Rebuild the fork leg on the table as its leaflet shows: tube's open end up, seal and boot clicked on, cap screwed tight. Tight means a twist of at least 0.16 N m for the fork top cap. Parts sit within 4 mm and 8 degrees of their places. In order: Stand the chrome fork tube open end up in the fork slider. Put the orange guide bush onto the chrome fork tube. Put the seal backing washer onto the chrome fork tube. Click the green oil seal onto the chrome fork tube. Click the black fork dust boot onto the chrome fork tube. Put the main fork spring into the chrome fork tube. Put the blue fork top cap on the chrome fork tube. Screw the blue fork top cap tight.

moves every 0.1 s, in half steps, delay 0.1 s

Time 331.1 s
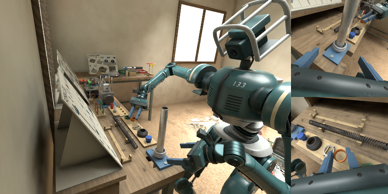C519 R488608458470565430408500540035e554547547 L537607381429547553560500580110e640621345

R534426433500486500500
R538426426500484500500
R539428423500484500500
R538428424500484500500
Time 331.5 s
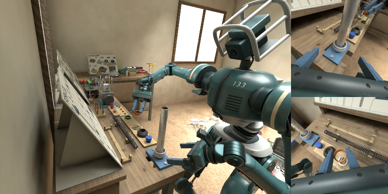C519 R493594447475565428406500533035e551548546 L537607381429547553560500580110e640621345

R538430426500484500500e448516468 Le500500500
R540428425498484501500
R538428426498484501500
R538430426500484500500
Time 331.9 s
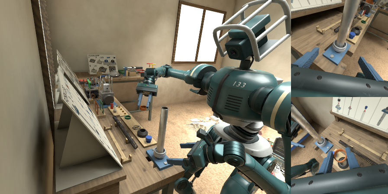C519 R502579431483565426402500522035e540551539 L537607381429547553560500580110e640621345

R538430426500486500500
R538430426500486500500
R539434423498484501500e437484423
R544446418500484500500
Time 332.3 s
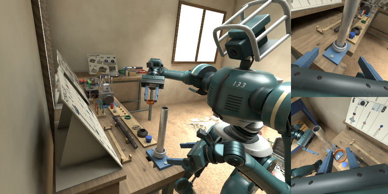C519 R511562414493565424400500510035e526552525 L537607381429547553560500580110e640621345

R544464418500484500500
R541484421500486500500
R535500435498490501500
R525504453498494501500
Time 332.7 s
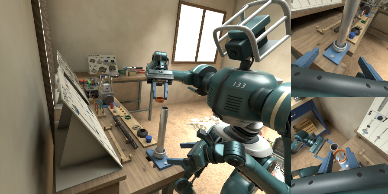C519 R519554399501565424400500499035e514549507 L537607381429547553560500580110e639621345

R515504473498496501500
hold
hold
hold
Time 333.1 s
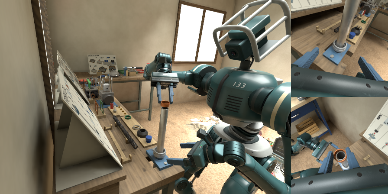C519 R523555390504565424400500495035e512549500 L537607381429547553560500580110e639621345

R499500498
R501504496
R500506494
R502508493
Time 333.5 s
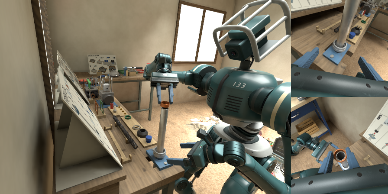C519 R523556389504565424400500495035e512549500 L537607381429547553560500580110e639621345

R501508496
R501508498
R500508500
R500510500
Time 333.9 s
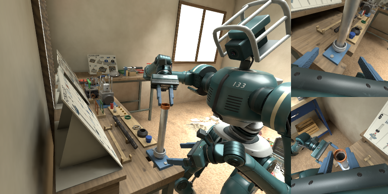C519 R523557388504565424400500495035e511550499 L537607381429547553560500580110e639621345

R500510500
R500510500
R501508502
hold
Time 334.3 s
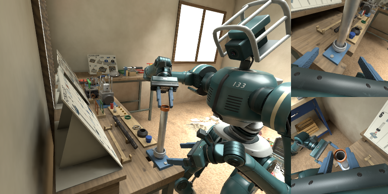C519 R523559388504565424400500495035e512551500 L537607381429547553560500580110e639621345

R500500500
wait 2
R500508500
R500520500
R500540500
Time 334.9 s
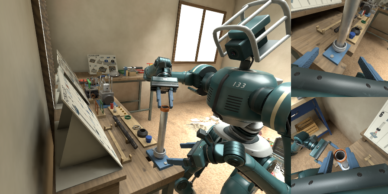C519 R523560388504565424400500495035e512551500 L537607381429547553560500580110e639621345

R501560502
R501576502
R501588502
R502590499
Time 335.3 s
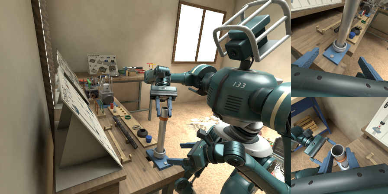C519 R523569388504565424400500495035e513557502 L537607381429547553560500580110e639621345

R502590499
R502590501
R501590502
R501582502499498498500
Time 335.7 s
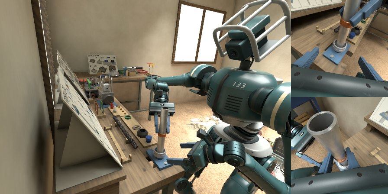C519 R523588388503565424400500495035e515567504 L537607381429547553560500580110e639621345

R502566499
R502548499
R500536500
R500522500
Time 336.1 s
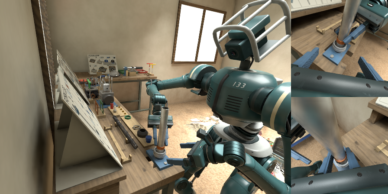C519 R523605388504565424400500495035e518573506 L537607381429547553560500580110e639621345

R502508499
hold
hold
R502500499500500500516
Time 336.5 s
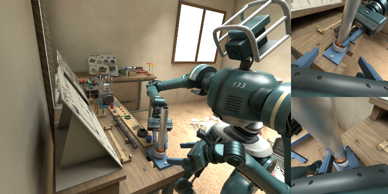C519 R523608388504565424400500495035e519575506 L537607381429547553560500580110e639621345

hold
hold
hold
hold
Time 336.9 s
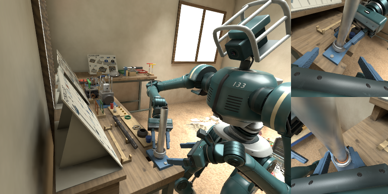C519 R523608388504565424400500495051e519575505 L537607381429547553560500580110e639621345

hold
R498498509
R498496521
R496494543
R495492560
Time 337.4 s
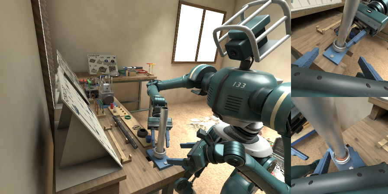C519 R523608391504565424400500495051e519574508 L537607381429547553560500580110e639621345

R486492577500506500500
R474494587500516500500e546460584
R463498593500524500500e555454586
R453500594500530500500
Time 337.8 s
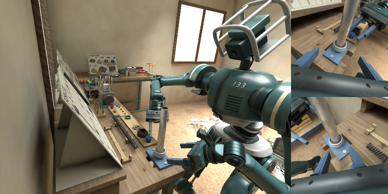C519 R519606408498565424400500502051e527568523 L537607381429547553560500580110e639621345

R449502593499534498500
R448502591499536498500
R448502591500536500500
R447502593502534499500
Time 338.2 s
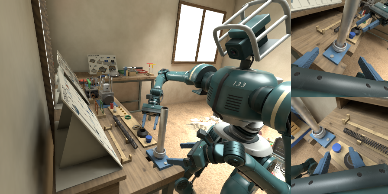C519 R509607428480564426404500527051e540558538 L537607381429547553560500580110e640621345

R449500588500532500500
R457500578500530500500
R465502563500524500500
R476502545500516500500
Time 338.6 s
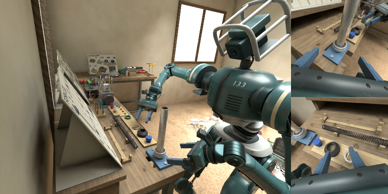C519 R499607446464564433412500548051e551549546 L537607381429547553560500580110e640621345

R485502527500510500500
hold
hold
hold
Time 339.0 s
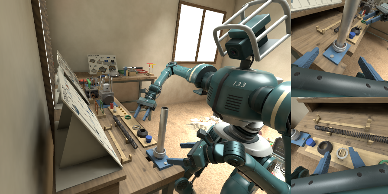C519 R497607451460564435415500553051e555546547 L537607381429547553560500580110e640621345

R494510494
R490520486
R486534481
R483542480502500501500
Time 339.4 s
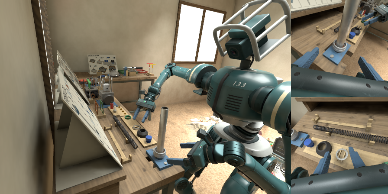C519 R495610449460564435415500553051e553548546 L537607381429547553560500580110e640621345

R489540485
R496530493500500500500
R500516500
hold
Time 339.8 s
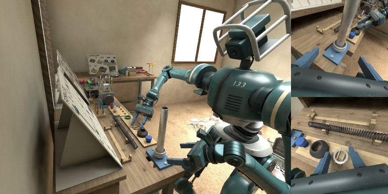C519 R493617446460565435415500553051e548553544 L537607381429547553560500580110e640621345

hold
hold
R500500500500500500481
hold
hold
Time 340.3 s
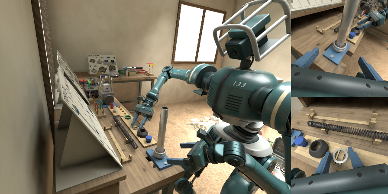C519 R493617446460565435415500553046e548553544 L537607381429547553560500580110e640621345

hold
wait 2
R499492498
R499476498
R501454496500498500500
